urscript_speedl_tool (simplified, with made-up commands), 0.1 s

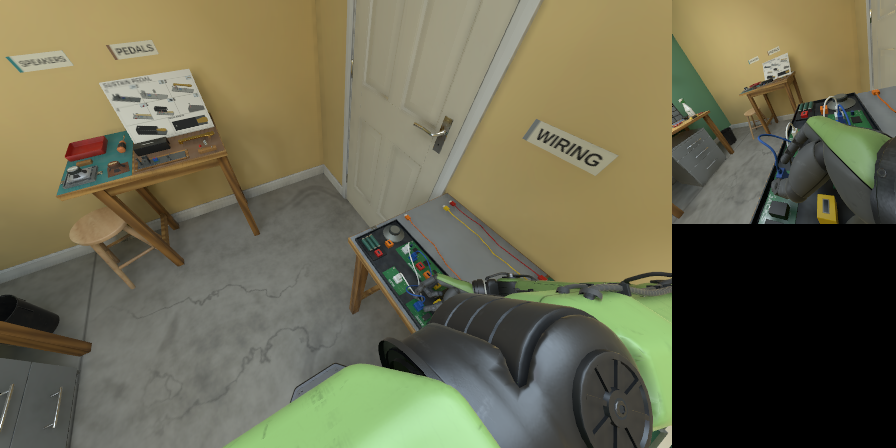R 254 655 230, -71 59 -38, -48 -1 88, 14, tips 15 27 124, 15 68 125, 7 44 74, -10 40 66. Base. Head -29 52. Camera 701, 0 78 62, 100 0 0

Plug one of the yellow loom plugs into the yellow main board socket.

speedl(in_tool([0.003, -0.001, -0.031, 0.04, 0.06, -0.01]), a=5)
rq_move(221)
set_thumb([0.000, 0.000, 0.000])
set_index([0.000, 0.000, 0.000])
set_middle([0.000, 0.000, 0.000])
set_ring([0.000, 0.000, 0.000])
set_base([0.000, 0.000, 0.00])
set_head([0.00, 0.00])
